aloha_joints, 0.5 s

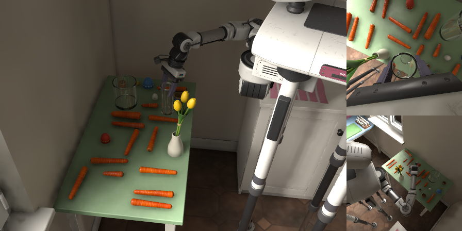R joints 79 93 -82 136 -82 74 0, 600 3 234, 16 28 -95, 85 -53 -1, 56. Torso joints 677. Base. Camera 60 1078 1161, 32 -68 -67, -89 -45 3
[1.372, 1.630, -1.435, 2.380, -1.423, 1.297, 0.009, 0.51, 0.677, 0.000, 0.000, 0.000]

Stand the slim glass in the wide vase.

[1.189, 1.796, -1.429, 2.057, -1.436, 1.336, 0.456, 0.46, 0.677, 0.000, 0.000, 0.000]
